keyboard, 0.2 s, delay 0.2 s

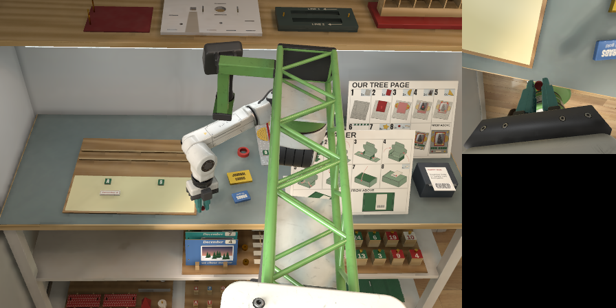R -51 1359 1157, 0 100 0, 91 0 42, 17. Base. Camera 2225, 2 69 72, 100 -3 0

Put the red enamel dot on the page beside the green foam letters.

> d32 r2 w47 x6
